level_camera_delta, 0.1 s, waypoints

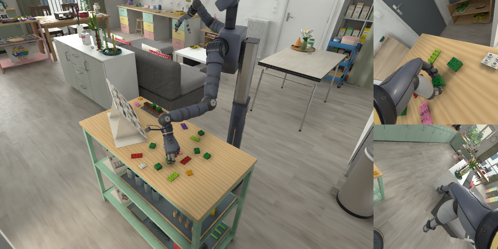R -21 429 1921, 0 100 0, -92 0 38, 96, tips 15 -12 123, 21 106 124, 4 106 125, -13 107 122, -28 104 102. L -73 873 912, 0 100 0, -39 0 92, 26, tips 15 -24 124, 23 -65 125, 6 -65 125, -9 -40 60, -21 -39 54. Base. Camera 893, 1 57 82, 100 -3 0

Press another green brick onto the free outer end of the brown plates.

R500500500 L500491500501500500486t502476493i498513496m500511496r500500499l500500499 B500500500
